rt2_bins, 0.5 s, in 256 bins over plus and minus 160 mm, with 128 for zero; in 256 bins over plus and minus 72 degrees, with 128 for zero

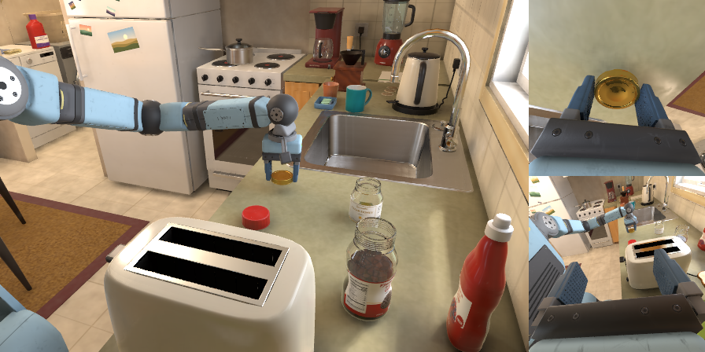R 432 -113 371, 0 100 -7, 100 0 -3, 94. L 504 647 48, 0 0 -100, -98 -19 0, 58. Camera 759 -168 508, -31 82 -48, 94 34 -2

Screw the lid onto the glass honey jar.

0 128 128 128 128 128 128 0 210 104 183 128 129 176 124
